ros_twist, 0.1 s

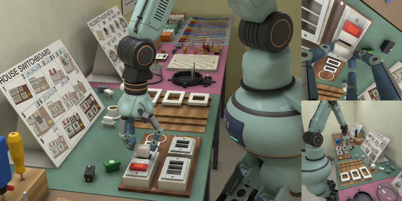R 406 146 87, 7 2 -100, 90 -43 5, 31, tips 0 -49 147, 8 6 148, -9 6 147. Base. Camera 548 1079 611, -18 -90 -39, -98 21 -3

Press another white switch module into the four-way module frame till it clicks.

twist: {linear: {x: 0.004, y: 0.001, z: -0.030}, angular: {x: 0.14, y: -0.01, z: 0.09}}
gripper: {position: 0.016}
thumb: {thumb_x: 0.000, thumb_y: 0.000, thumb_z: 0.000}
index: {index_x: 0.000, index_y: 0.000, index_z: 0.000}
middle: {middle_x: 0.000, middle_y: 0.000, middle_z: 0.000}
cmd_vel: {linear: {x: 0.000, y: 0.000}, angular: {z: 0.00}}
